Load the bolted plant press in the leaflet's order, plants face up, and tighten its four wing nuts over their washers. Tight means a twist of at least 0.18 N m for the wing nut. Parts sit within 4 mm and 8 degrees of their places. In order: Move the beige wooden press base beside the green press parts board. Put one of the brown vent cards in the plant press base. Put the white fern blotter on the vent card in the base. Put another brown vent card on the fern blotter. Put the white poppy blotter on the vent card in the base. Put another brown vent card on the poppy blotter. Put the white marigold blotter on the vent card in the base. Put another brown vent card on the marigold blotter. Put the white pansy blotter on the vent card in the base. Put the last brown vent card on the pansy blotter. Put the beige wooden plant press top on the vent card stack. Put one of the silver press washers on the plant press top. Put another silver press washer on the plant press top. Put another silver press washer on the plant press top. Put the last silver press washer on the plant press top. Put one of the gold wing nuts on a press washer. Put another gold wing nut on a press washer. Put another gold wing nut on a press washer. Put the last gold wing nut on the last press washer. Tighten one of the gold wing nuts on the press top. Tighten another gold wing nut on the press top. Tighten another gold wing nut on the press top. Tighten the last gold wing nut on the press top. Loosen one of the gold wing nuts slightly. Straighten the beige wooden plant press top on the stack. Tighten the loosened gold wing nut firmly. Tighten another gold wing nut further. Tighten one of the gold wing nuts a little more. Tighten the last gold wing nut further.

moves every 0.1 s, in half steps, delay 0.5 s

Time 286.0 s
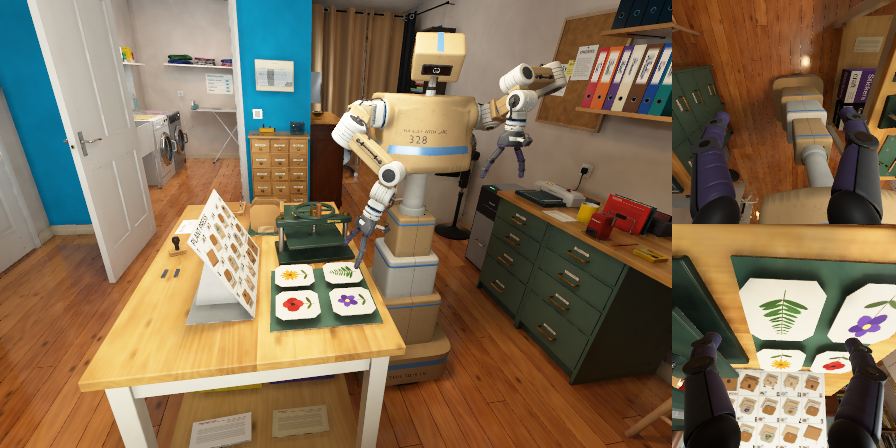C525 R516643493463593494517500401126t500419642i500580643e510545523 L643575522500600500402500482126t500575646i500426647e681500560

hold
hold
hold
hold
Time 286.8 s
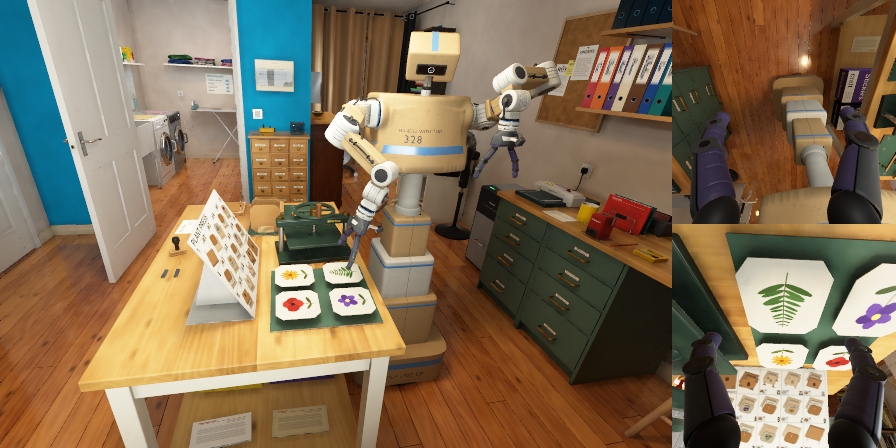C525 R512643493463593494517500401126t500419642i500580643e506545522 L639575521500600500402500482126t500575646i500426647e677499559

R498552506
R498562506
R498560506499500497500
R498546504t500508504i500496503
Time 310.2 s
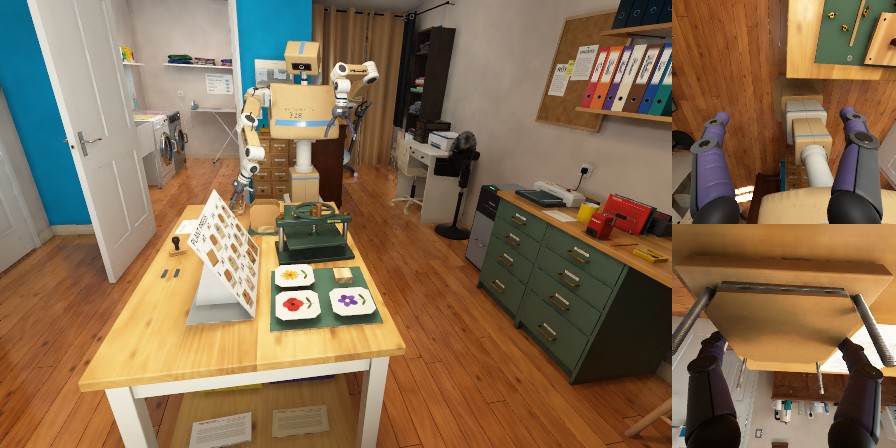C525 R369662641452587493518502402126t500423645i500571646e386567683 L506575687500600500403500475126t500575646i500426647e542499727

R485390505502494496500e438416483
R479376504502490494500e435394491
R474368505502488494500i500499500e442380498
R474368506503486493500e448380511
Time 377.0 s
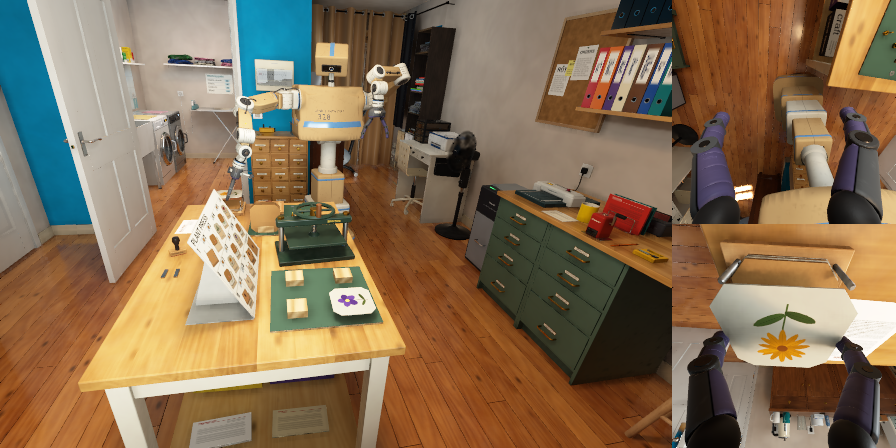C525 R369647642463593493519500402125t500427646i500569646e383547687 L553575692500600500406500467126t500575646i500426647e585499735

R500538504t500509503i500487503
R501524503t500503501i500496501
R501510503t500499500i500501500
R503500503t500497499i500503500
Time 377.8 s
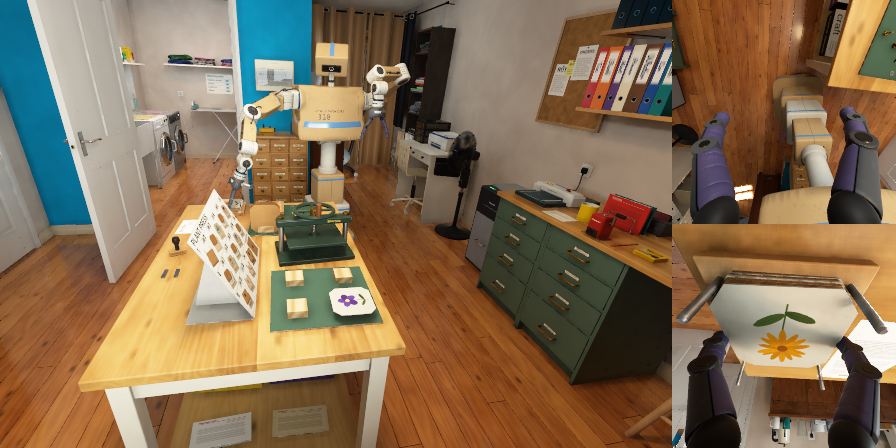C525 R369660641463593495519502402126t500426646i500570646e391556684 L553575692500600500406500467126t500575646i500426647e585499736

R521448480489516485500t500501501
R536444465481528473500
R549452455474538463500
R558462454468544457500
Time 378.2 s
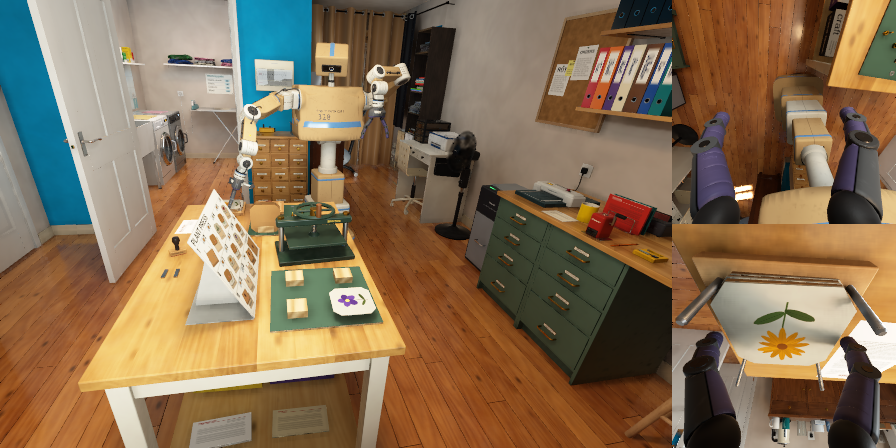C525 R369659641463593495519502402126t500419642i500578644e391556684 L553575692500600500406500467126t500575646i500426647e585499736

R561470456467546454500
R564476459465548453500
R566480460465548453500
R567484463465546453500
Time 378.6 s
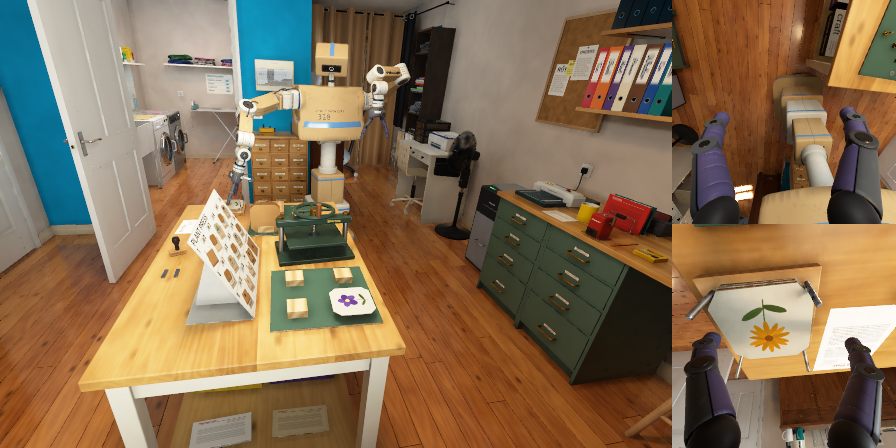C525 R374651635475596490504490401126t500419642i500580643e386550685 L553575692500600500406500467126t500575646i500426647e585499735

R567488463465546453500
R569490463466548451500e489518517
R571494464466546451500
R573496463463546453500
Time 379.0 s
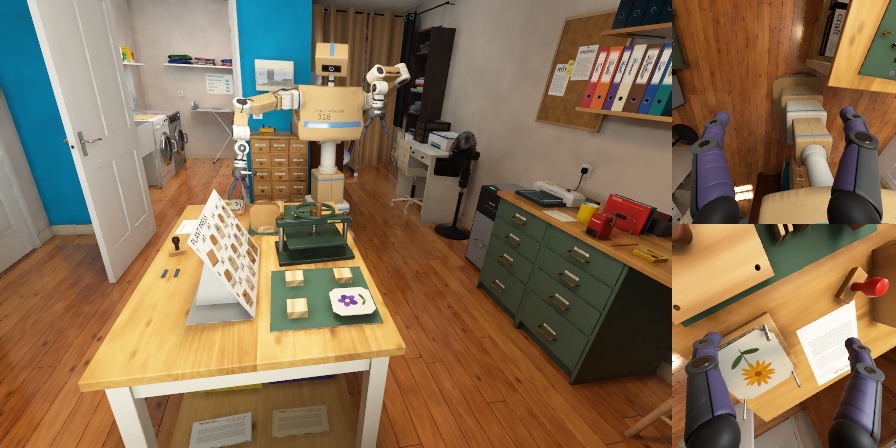C525 R389645624501595468461471413126t500419643i500580643e377549692 L553575692500600500406500467126t500575646i500426647e585499736

R574500461462546454500
R573504459464546455500e529578503
R569508459467542458500e541596506
R553512466475534466500e545588507
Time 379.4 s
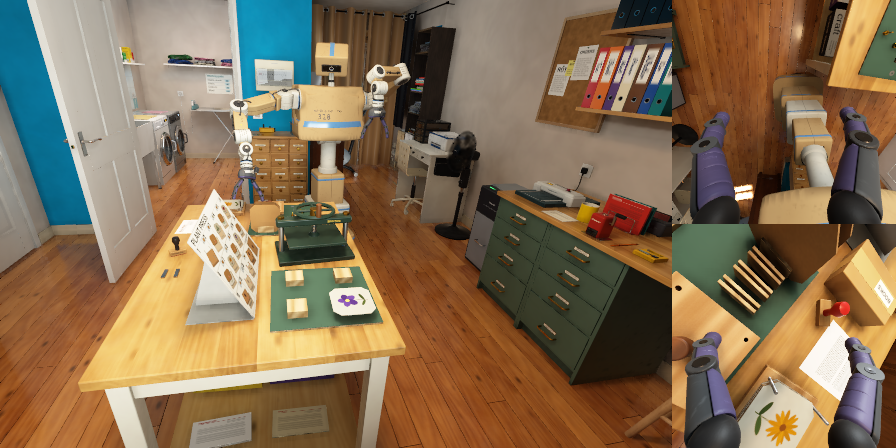C525 R401643616515584448430472435126t500419643i500580643e374552696 L553575692500600500406500467126t500575646i500426647e585499735

R542510472478528474500e549574503
R527508481485520483500e542554502
R515506489490510492500
R506502496495504496500
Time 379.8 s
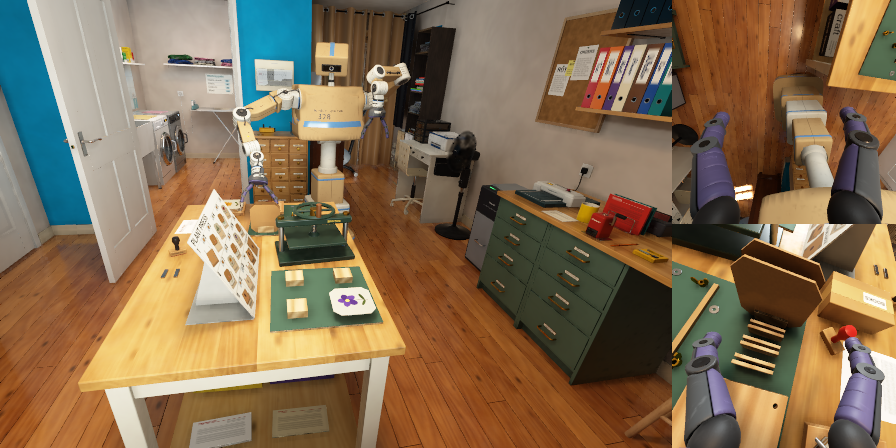C525 R416643606517564425407486466126t500419643i500580643e377561697 L553575692500600500406500467126t500575646i500426647e585499735

hold
hold
hold
hold
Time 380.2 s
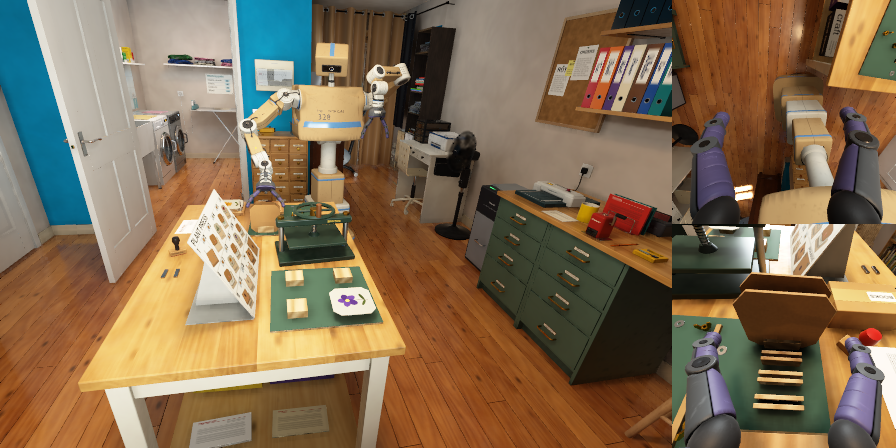C525 R423645600513551415401499484126t500419643i500580643e385575698 L553575692500600500406500467126t500575646i500426647e585499735

R506506492
R507514477e539528494
R507520466497500501500e555538492
R505526466e563536489
R505520472e558524485
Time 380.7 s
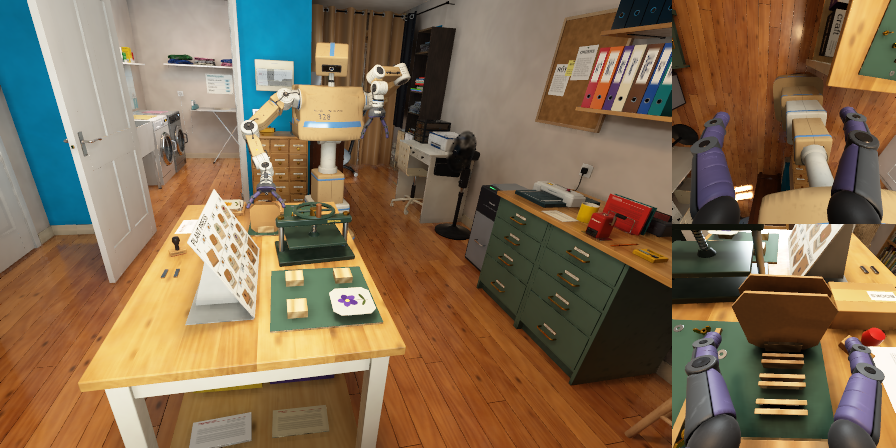C525 R424645599513550414401500485126t500419643i500580643e387577698 L553575692500600500406500467126t500575646i500426647e585499735

R505514483t500508503i500493503e548516487
R503504493500502500500t500514503i500487503e531510493
Ri500488503e518506499
Rt500505501
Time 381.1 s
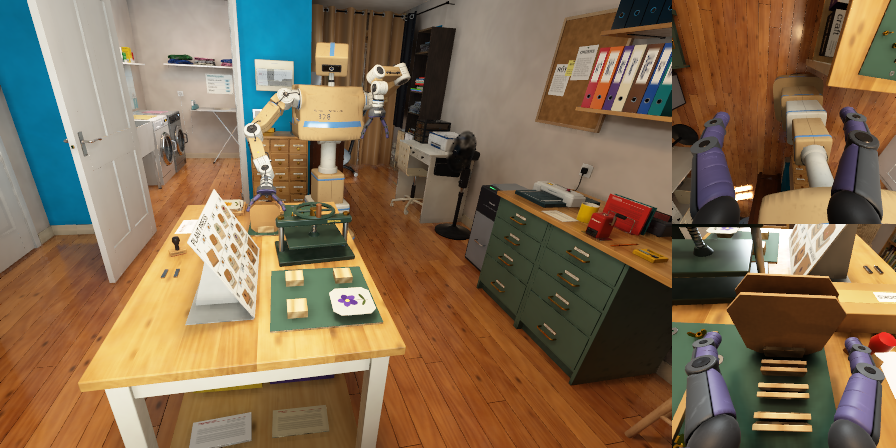C525 R425649595513550414401500485126t500419643i500580643e393582697 L553575692500600500406500467126t500575646i500426647e585499735

Rt500495500i500492504
Rt500500502i500484505
Rt500507503i500480505
Rt500511503i500486503
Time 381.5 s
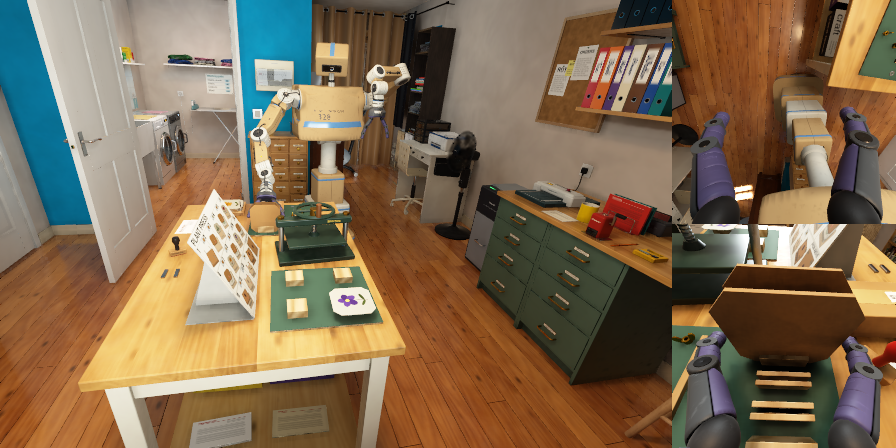C525 R426653590513549414401500485126t500429645i500572645e402586695 L553575692500600500406500467126t500575646i500426647e585499735

Rt500516505i500484502
hold
Rt500514505i500483502
R498490504t500511504i500482503
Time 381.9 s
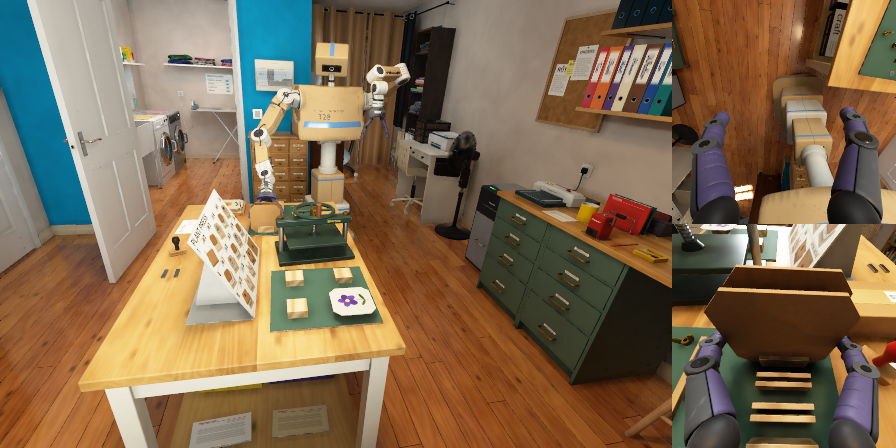C525 R425652590513549414401500485126t500424645i500568647e402586695 L553575692500600500406500467126t500575646i500426647e585499735

R498482504
R498460506501498503500e474490506
R494442510504496506500t500513504e454478507
R477432525511486515500
R457436541521474528500
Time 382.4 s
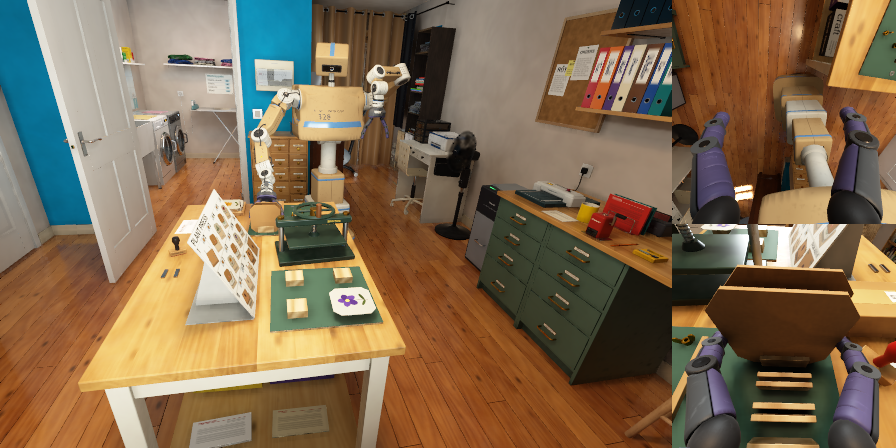C525 R426652590513549414401500485125t500426646i500568647e402586695 L553575692500600500406500467126t500575646i500426647e585499735

R442448552529464540500
R437462559533460546500
R438472561535458547500
R436478560537458547500
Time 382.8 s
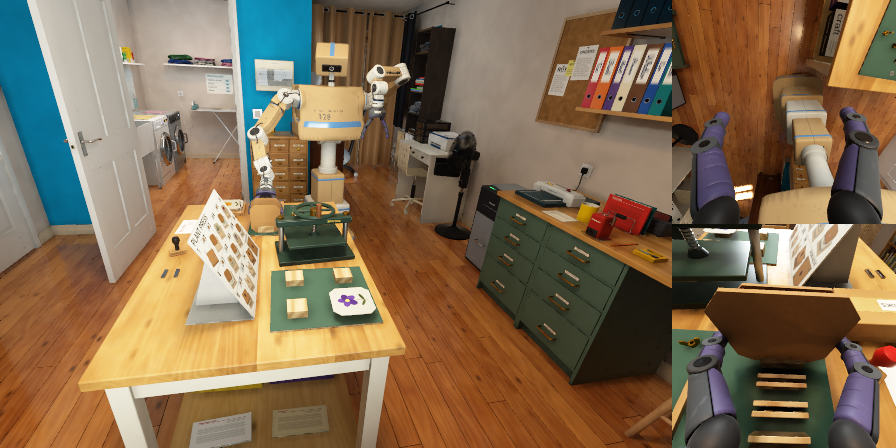C525 R424645591513551415401498483125t500426646i500568646e391581697 L553575692500600500406500467126t500575646i500426647e585499735

R436484560539458548500
R439490559539458548500
R439494559538458550500
R438500561538458550500
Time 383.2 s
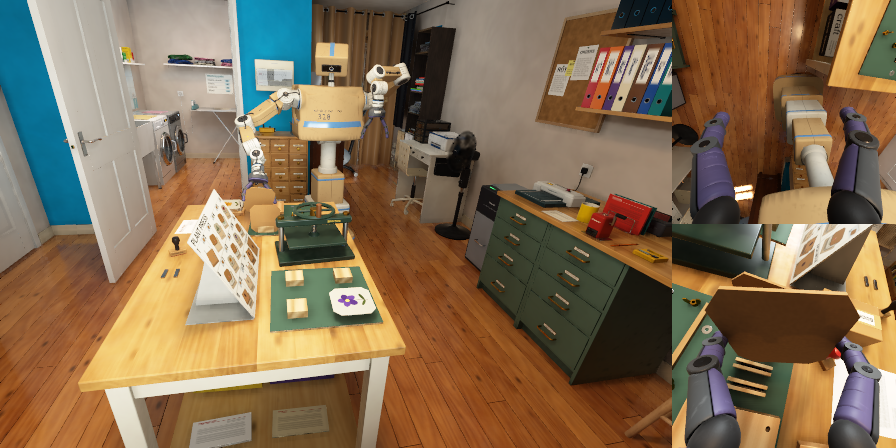C525 R415637600515568428410479461125t500426646i500568646e379568698 L553575692500600500406500467126t500575646i500426647e585499735

R439504559537458547500
R439508559538458550500
R441512560536458549500
R443518561536460549500
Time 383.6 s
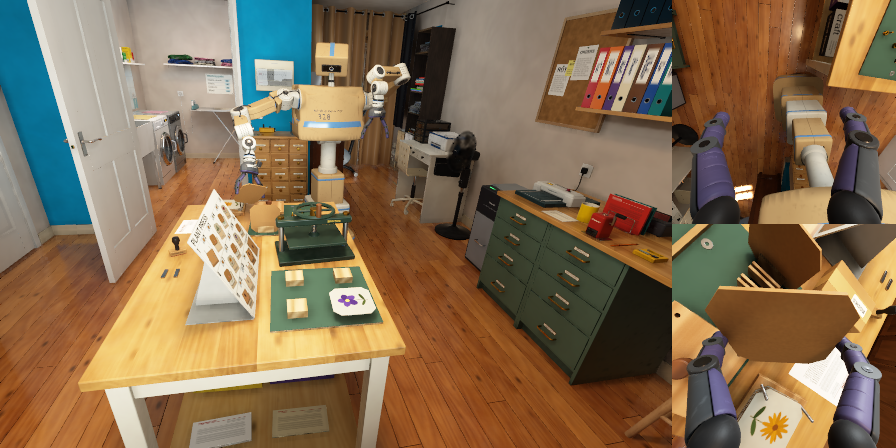C525 R400634614505588453440465428125t500426646i500568646e377557695 L553575692500600500406500467126t500575646i500426647e585499735

R443524561533462546500e526504478
R446530558532464543500
R452530548526470537500
R464528541519478527500
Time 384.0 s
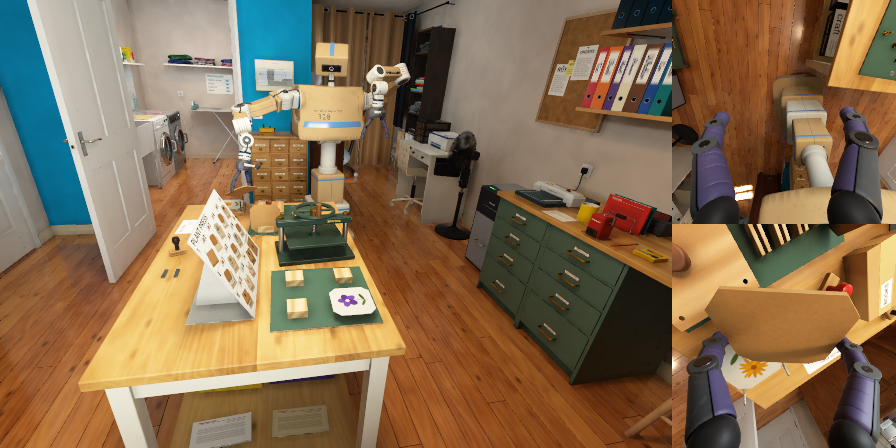C525 R387636626484595474476471407125t500426646i500568646e380555692 L553575692500600500406500467126t500575646i500426647e585499735

R475520529512486518500
R486512518506492511500
hold
hold
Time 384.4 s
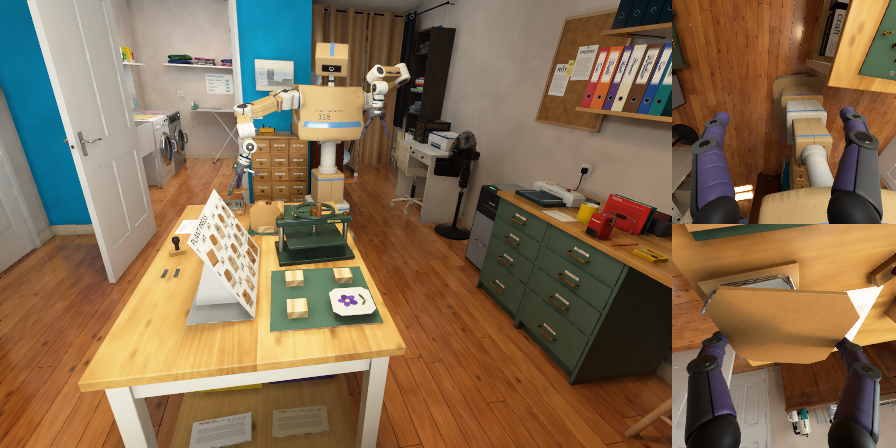C525 R376641636462592487505488401125t500426646i500568646e382555690 L553575692500600500406500467126t500575646i500426647e585499735

hold
hold
hold
R499500502503502497500
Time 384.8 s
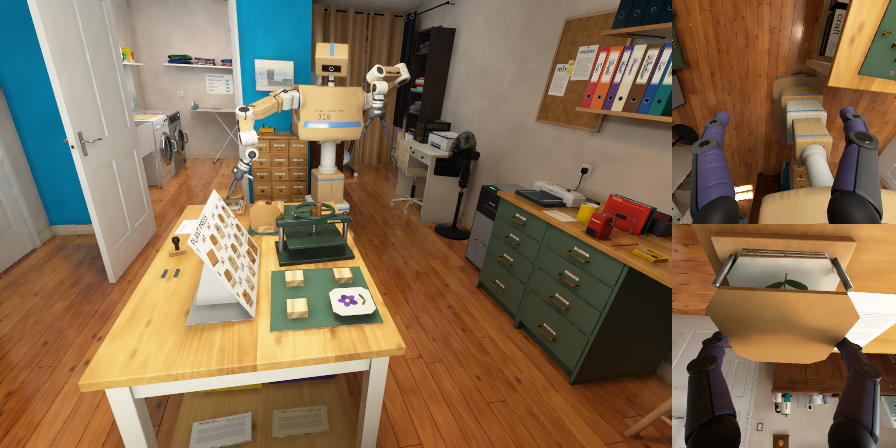C525 R369646642451587490518499402125t500426646i500568646e384558690 L553575692500600500406500467126t500575646i500426647e585499735

R498504499504502495500
R501512498
R500520500502500496500
R501530503
R501536503
R501538503
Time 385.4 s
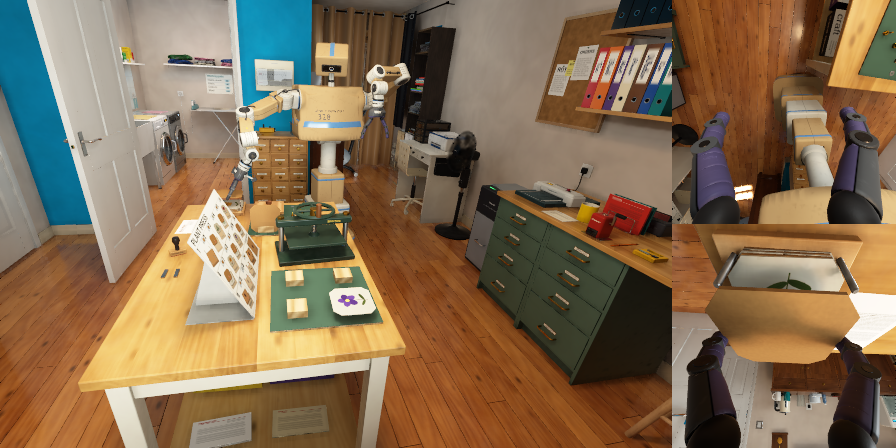C525 R369647642451587492518501402125t500426646i500568646e385559689 L553575692500600500406500467126t500575646i500426647e585499735

R501536503t500510503i500487502
R503522503t500503501i500496501
R502508505t500499500i500501500
Rt500496499i500503501
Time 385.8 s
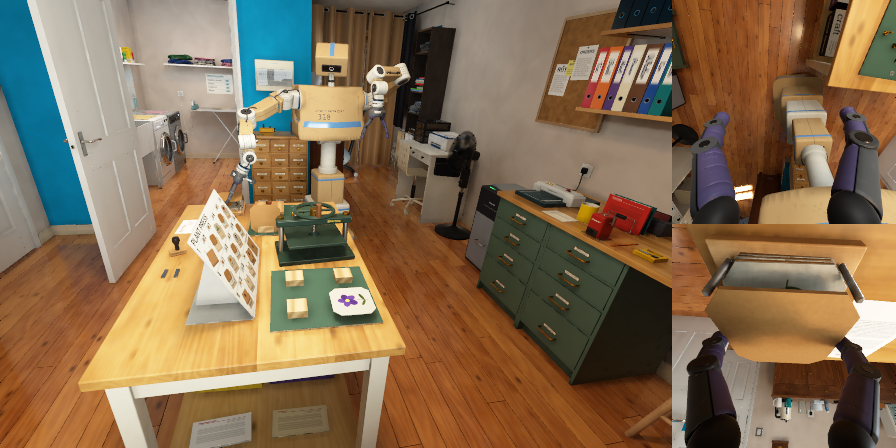C525 R369653641453588494517502402125t500426646i500568646e387562688 L553575692500600500406500467126t500575646i500426647e585499735

Rt500495498i500504501
R501488503t500491495i500511497
R506476502t500496497i500508496
R522448505t500499499i500505497
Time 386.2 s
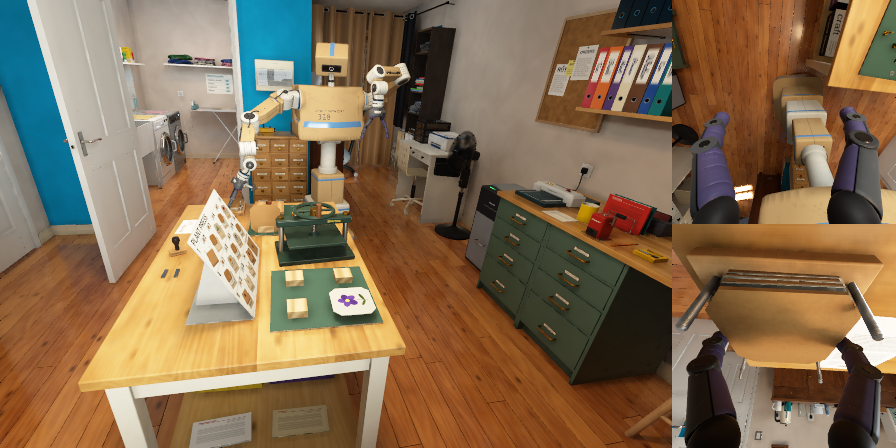C525 R369659641453588494517502402126t500426646i500569646e390565688 L553575692500600500406500467126t500575646i500426647e585499735

R542424504501498498500
R557414504e499460487
R566414503501496498500e510446476
R576414503502494496500e523420464
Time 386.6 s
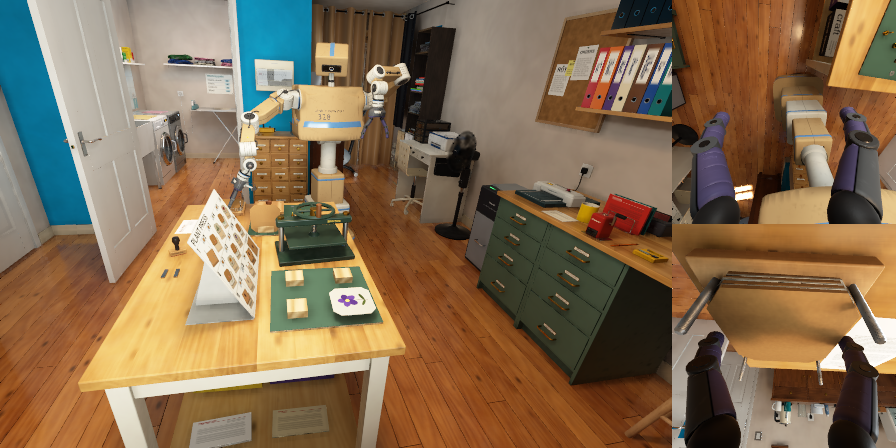C525 R369659641453588493518502402126t500418642i500578645e389565688 L553575692500600500406500467126t500575646i500426647e585499735

R586410505502494494500e536398459
R590406507502494494500e546394461
R594404508502494494500e553398470 Le494500498
R598404510502494494500e562404476
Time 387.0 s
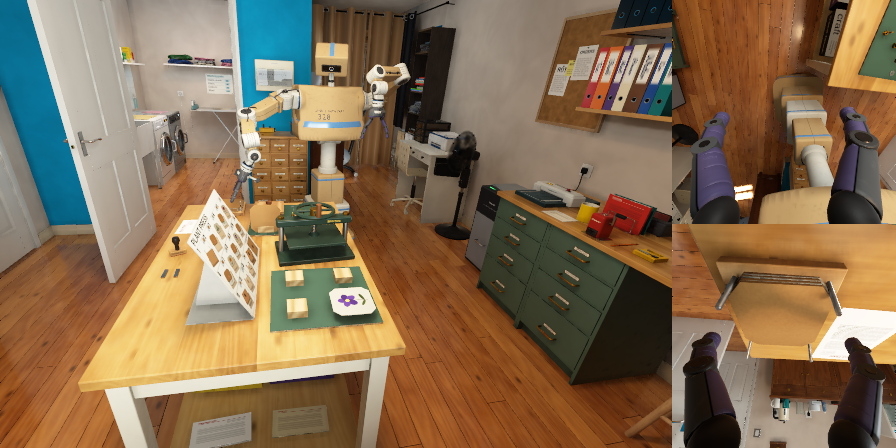C525 R376647641454589492519501402126t500418642i500580643e387559688 L553575692500600500406500467126t500575646i500426647e585499735

R598408510502494494500e566414482
R599408506502494494500e572416488
R602408505502494494500e578416495
R595414506503496497500e583418504
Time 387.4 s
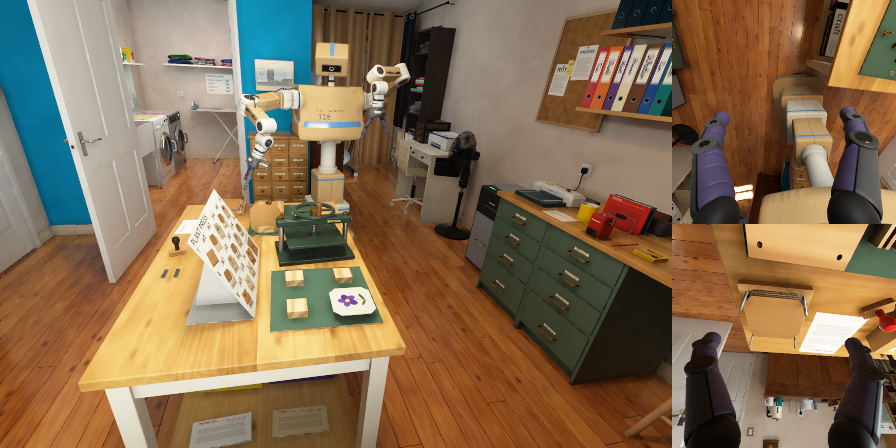C525 R393630641458590490524500403126t500419642i500580643e391541681 L553575692500600500406500467126t500575646i500426647e585499735

R586422507503498497500e584422511
R567438506e570438514
R542460504
R518480503
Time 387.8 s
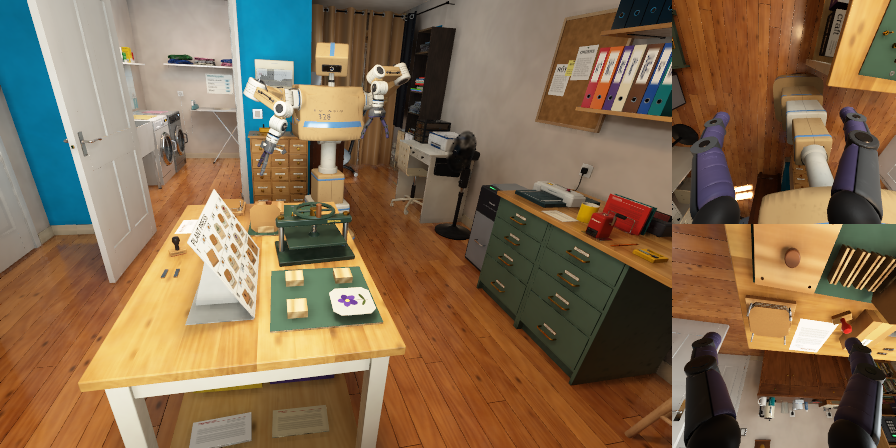C525 R412612642462592488529500404126t500419642i500580643e403522678 L553575692500600500406500467126t500575646i500426647e585499736

R506492502
R501496503
hold
hold
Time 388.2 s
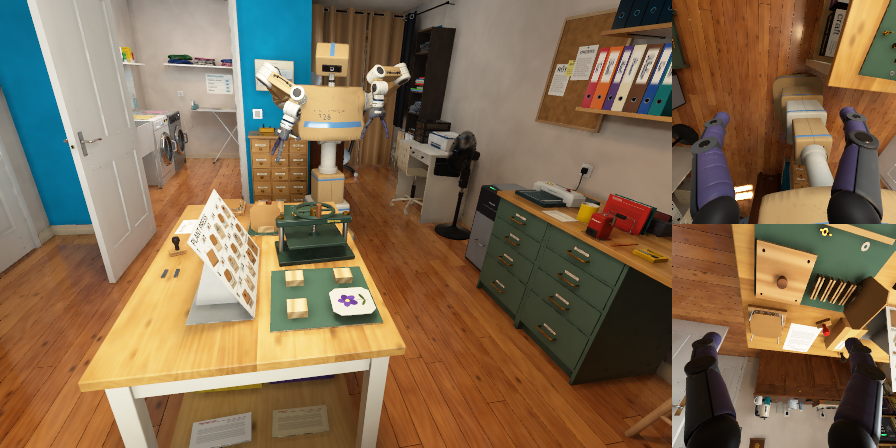C525 R430596643464593488531500405126t500419642i500580643e417506680 L553575692500600500406500467126t500575646i500426647e585499736

B501502500
B505507499
B511516499
B517524498
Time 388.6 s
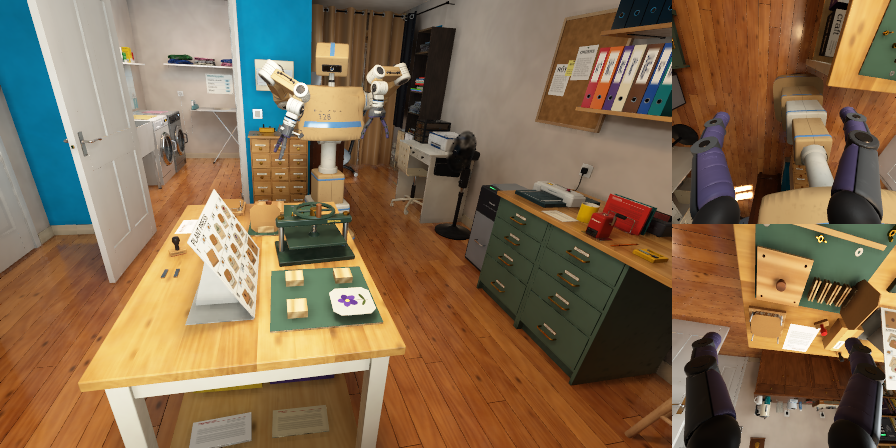C525 R432594643465593489531501405126t500419642i500580643e420505680 L553575692500600500406500467126t500575646i500426647e585499735

B522533498
B526540497
B531546497
B535551496
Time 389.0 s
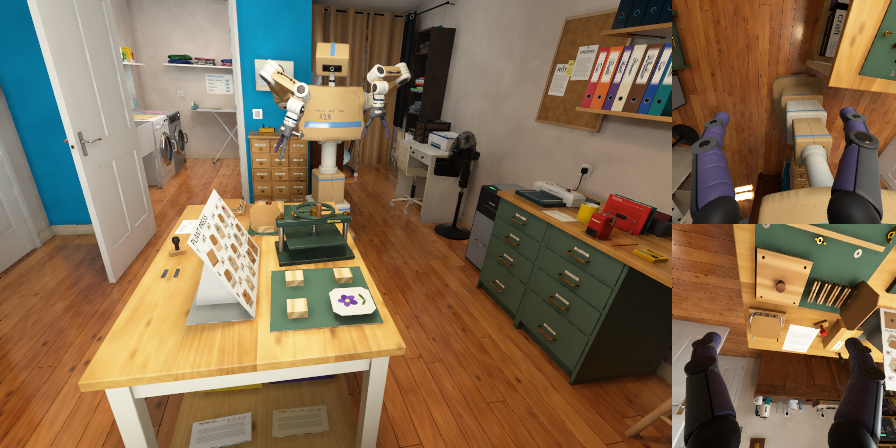C525 R434594642465593489531500405126t500419642i500580643e423505680 L556575691501600500406501467126t500575646i500426647e588499734

B538555496
B540559496
B540560496
B540560496
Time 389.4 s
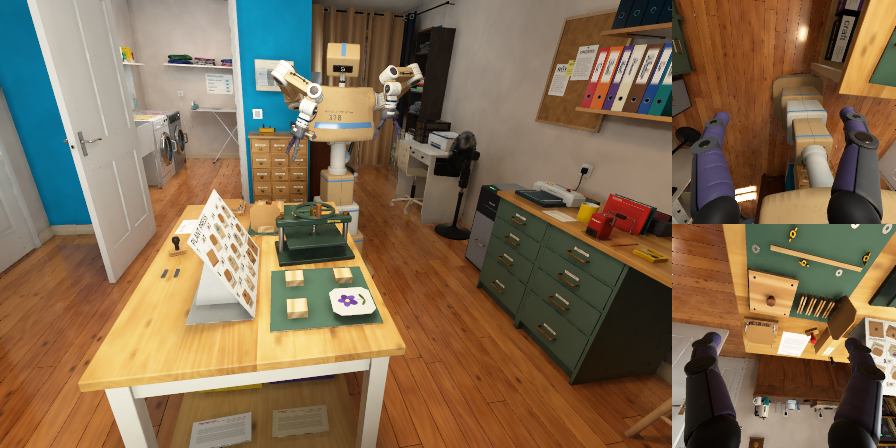C525 R450594638464593489530501405126t500419642i500580643e436505677 L572575687500600500405500468126t500575646i500426647e601499731

B540558496
B538556496
B535552496
B531547497
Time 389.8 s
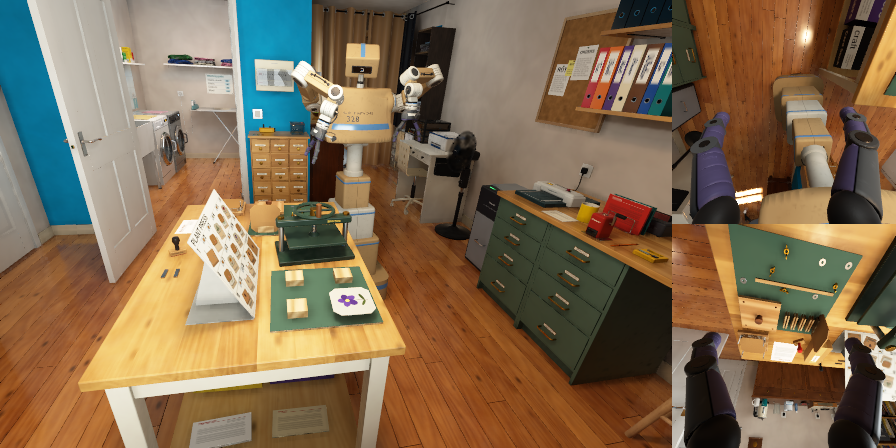C525 R478594631464593490529501404126t500419642i500580643e467505669 L601575677500600500405500469126t500575646i500426647e633499720

B527540497
B523533498
B518526498
B512518499
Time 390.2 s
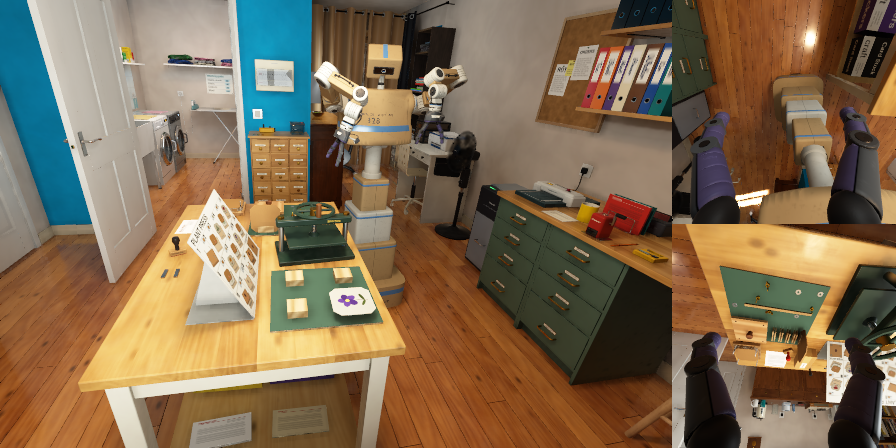C525 R504594624464593490528501404126t500419642i500580643e492505662 L627575669500600500405500470126t500575646i500426647e659499711

B505508499
B503502500
B505500500
B509499499
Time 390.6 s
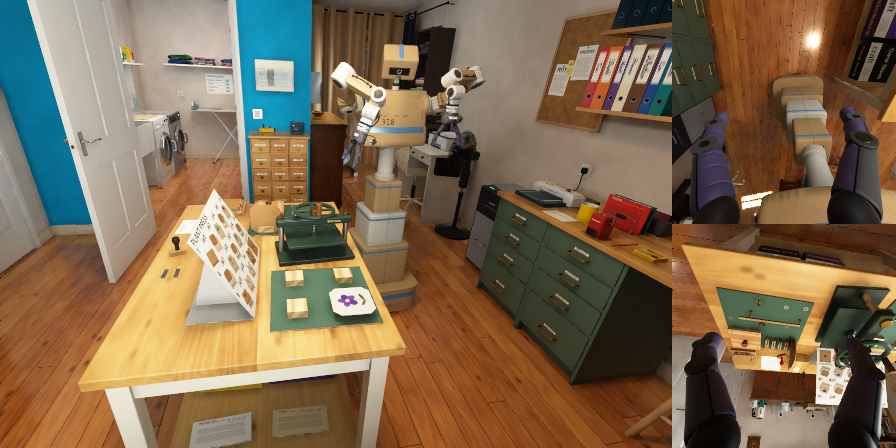C525 R519594620464593490527500404126t500419642i500580643e505505658 L642575664500600500404500471126t500575646i500426647e673499707

R505498498500498500500 B514499498
B519499498
B523499498
B527499498
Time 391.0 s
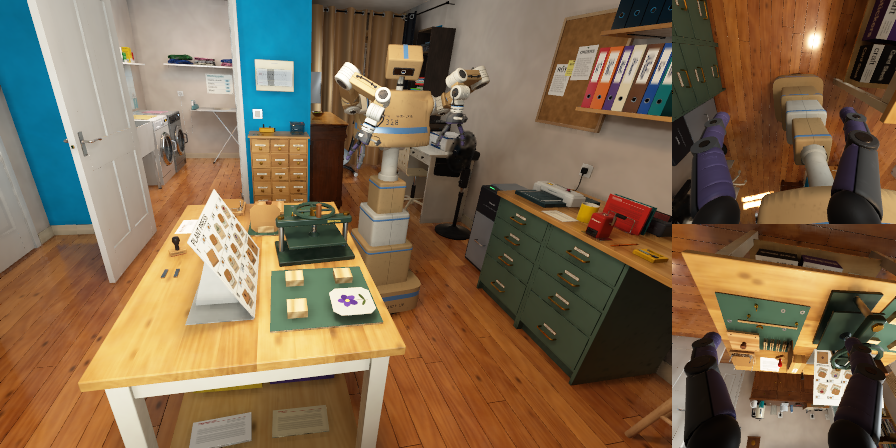C525 R521594618464593490527500404126t500419642i500580643e511505656 L645575663500600500404500471126t500575646i500426647e678499704

R498498504 B530499498
B534498497
B537498497
B540498496
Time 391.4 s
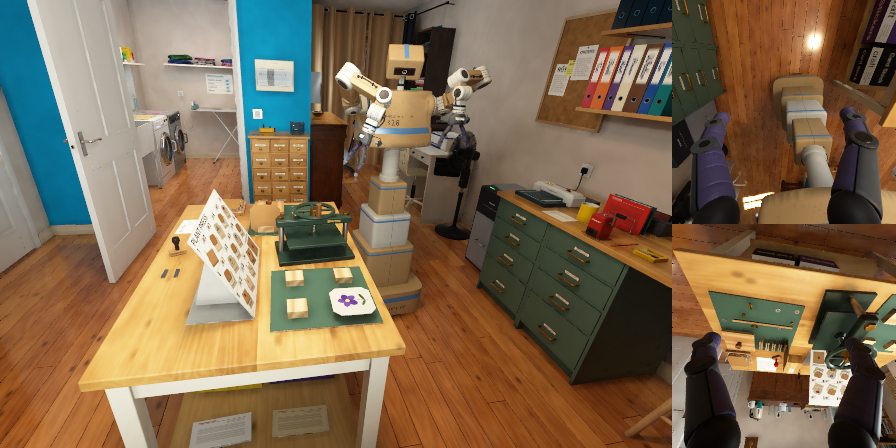C525 R523594612464593490527500404126t500419642i500580643e512505651 L646575656500600500404500471126t500575646i500426647e679499699

B542499496
B543499496
B545498497
B547498496
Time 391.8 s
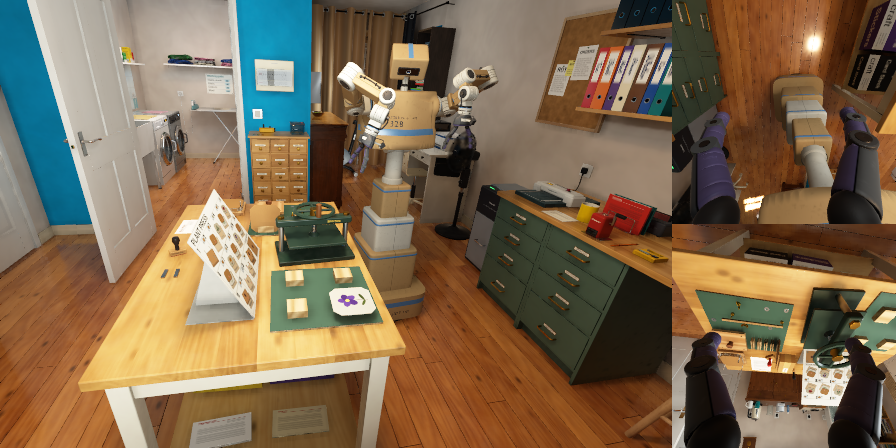C525 R525594599464593491526500404126t500419642i500580643e515505637 L649575641500600500404500472126t500575646i500426647e683499683

B546498496
B545498496
B544498496
B543498496
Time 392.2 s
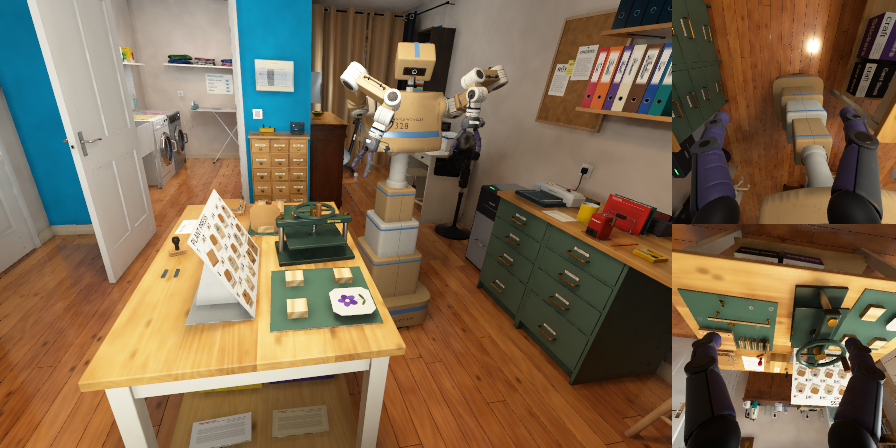C525 R528594582464593491525500403126t500419642i500580643e518505621 L652575624500600500404500473126t500575646i500426647e687499665

B542499497
B540499497
B537499497
B534498497
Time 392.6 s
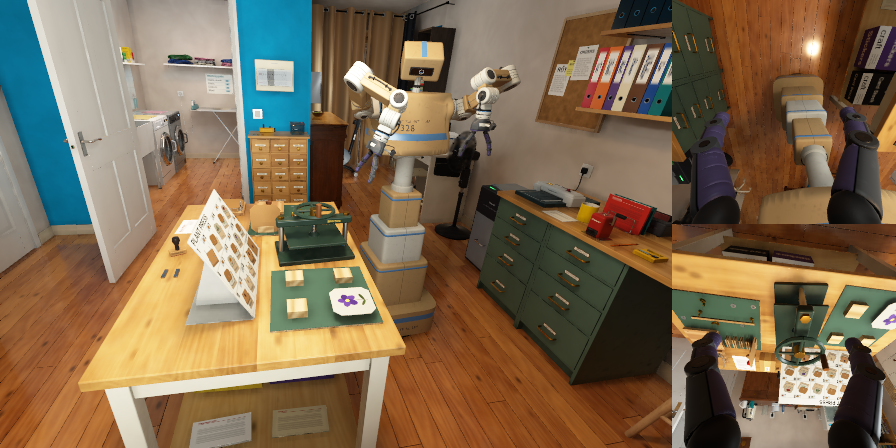C525 R531594567464593491524500403126t500419642i500580643e520505607 L655575607500600500403500474126t500575646i500426647e689499650

B531499497
B527499498
B523499498
B519499498
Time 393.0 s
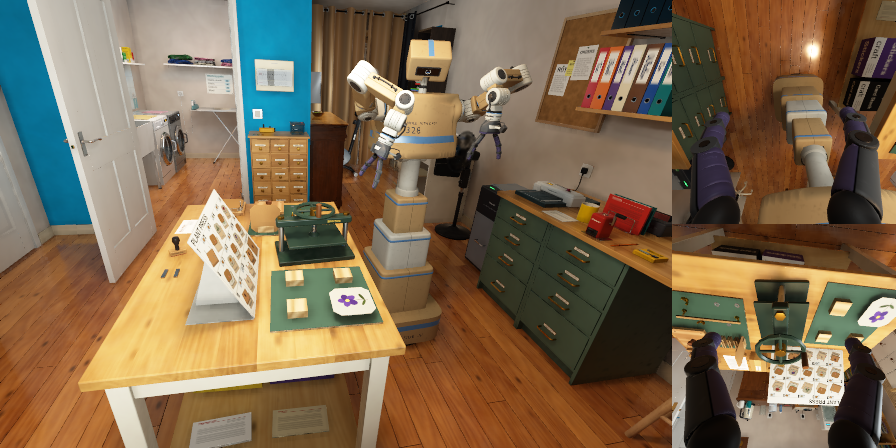C525 R533594551464593492523500403126t500419642i500580643e523505592 L658575590500600500403500475126t500575646i500426647e693499633

B514500499
B510500499
B505500500
B503499500
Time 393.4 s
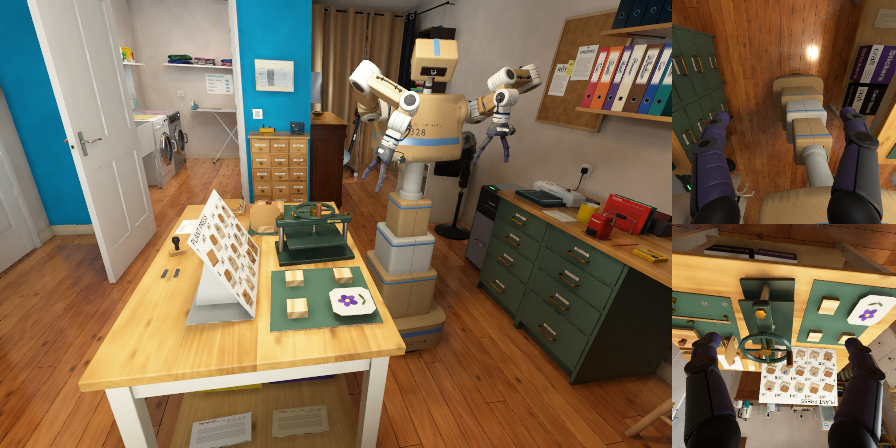C525 R535594540464593492523500403126t500419642i500580643e525505580 L660575578500600500403500476126t500575646i500426647e695499620

B505498500
B509497499
B514495498
B519494498
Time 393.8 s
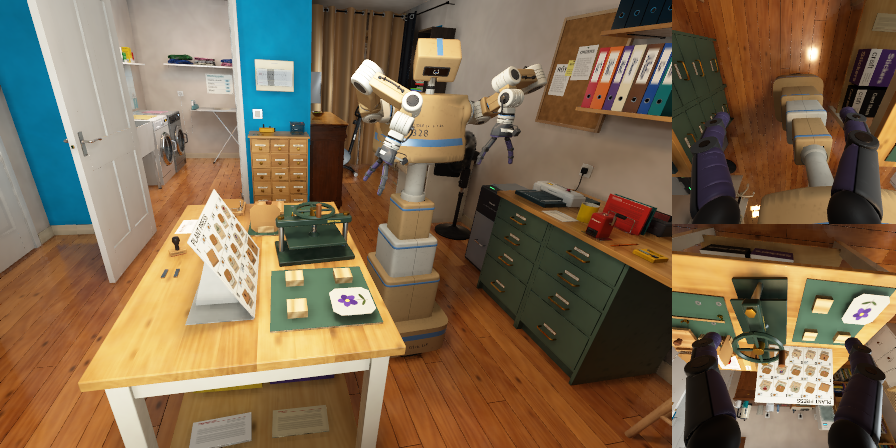C525 R536594535464593492522500403126t500419642i500580643e526505574 L661575572500600500403500476126t500575646i500426647e697499613

B524492498
B528491497
B532490497
B536489497
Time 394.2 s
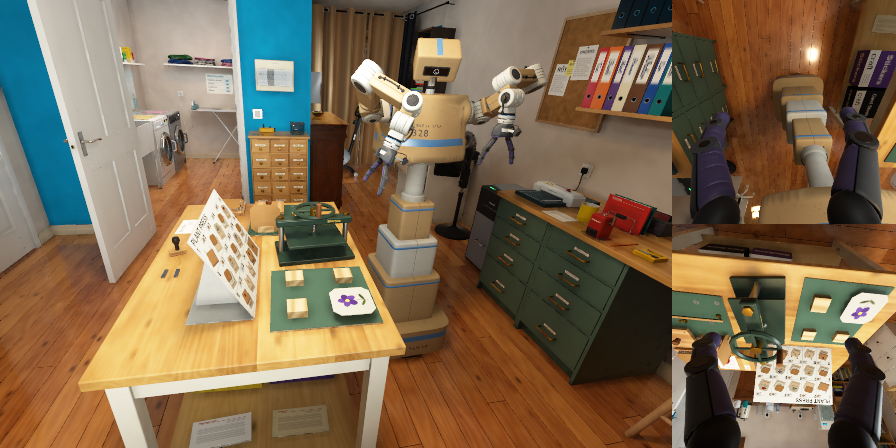C525 R535594532464593492522500403126t500419642i500580643e526505570 L661575569500600500403500476126t500575646i500426647e696499608

B538487497
B541486496
B543486496
B545486496
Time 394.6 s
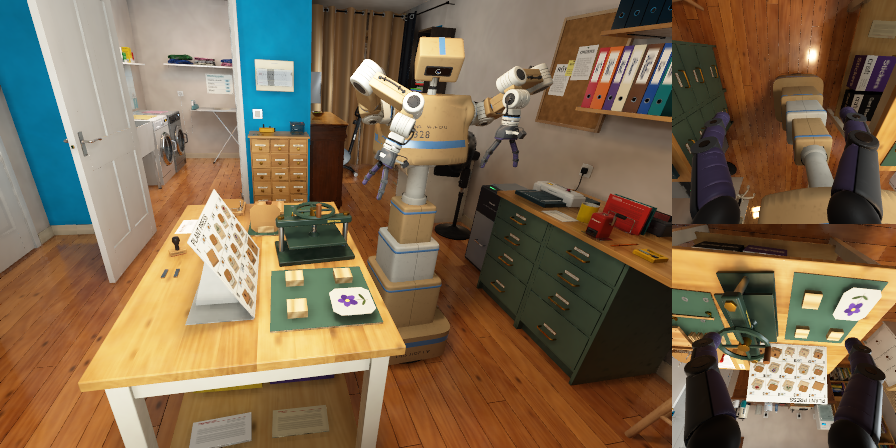C525 R533594522464593492522500402126t500419642i500580643e525505562 L659575558500600500403500477126t500575646i500426647e695499600

B545486496
B545485495
B545485495
B543486496
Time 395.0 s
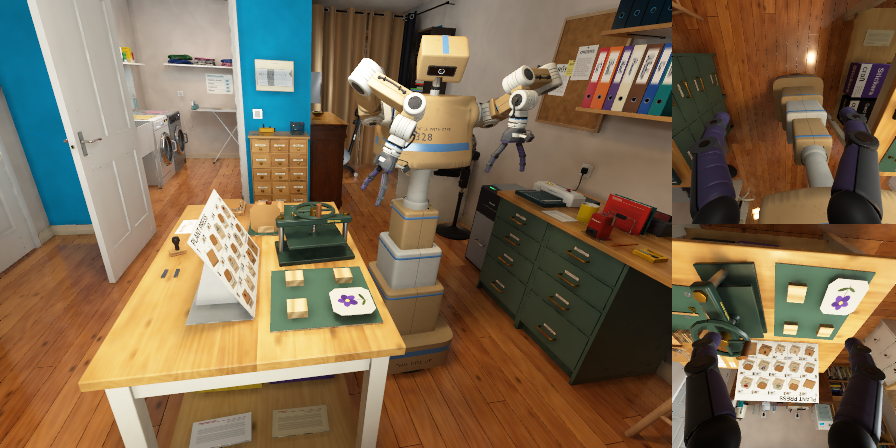C525 R531594506464593493521500402126t500419642i500580643e523505547 L657575541500600500402500478126t500575646i500426647e693499583

B542487496
B540487496
B537488497
B534489497
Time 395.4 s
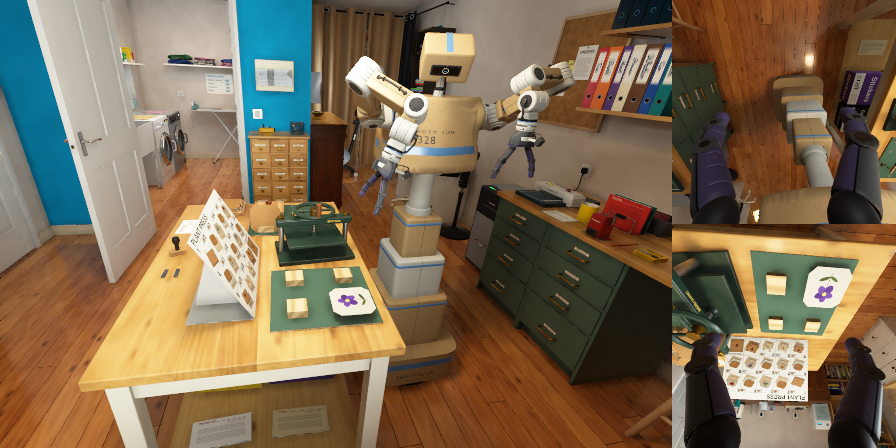C525 R528594488464593493519500402126t500419642i500580643e520505529 L654575521500600500402500479126t500575646i500426647e691499563

B531490497
B526491497
B521493498
B516495499
